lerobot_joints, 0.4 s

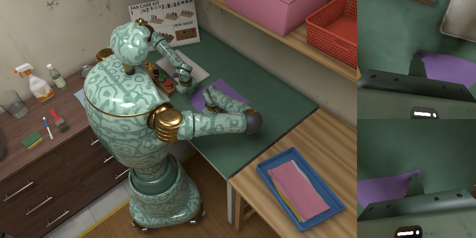R joints 85 32 -108 115 -137 85 -26, 377 -110 21, 0 2 -100, -100 0 0, 0. L joints 87 31 -111 114 -135 81 -24, 381 104 19, 1 -4 -100, 100 0 1, 0. Torso joints 302. Base. Camera -168 -833 1237, 27 56 -79, 80 -59 -14
{"right_j1.pos": 84.6, "right_j2.pos": 32.4, "right_j3.pos": -108.1, "right_j4.pos": 115.5, "right_j5.pos": -137.3, "right_j6.pos": 84.8, "right_j7.pos": -26.0, "right_grip.pos": 0, "left_j1.pos": 87.1, "left_j2.pos": 31.0, "left_j3.pos": -111.1, "left_j4.pos": 114.5, "left_j5.pos": -134.6, "left_j6.pos": 80.8, "left_j7.pos": -24.1, "left_grip.pos": 0, "t1.pos": 302.0, "forward.pos": 0.0, "left.pos": 0.0, "turn_left.pos": 0.0}

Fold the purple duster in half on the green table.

{"right_j1.pos": 87.6, "right_j2.pos": 32.1, "right_j3.pos": -106.2, "right_j4.pos": 111.8, "right_j5.pos": -132.4, "right_j6.pos": 85.6, "right_j7.pos": -31.2, "right_grip.pos": 19, "left_j1.pos": 90.1, "left_j2.pos": 31.1, "left_j3.pos": -109.1, "left_j4.pos": 111.0, "left_j5.pos": -129.4, "left_j6.pos": 81.6, "left_j7.pos": -29.7, "left_grip.pos": 19, "t1.pos": 302.3, "forward.pos": 0.1, "left.pos": -0.1, "turn_left.pos": 0.0}
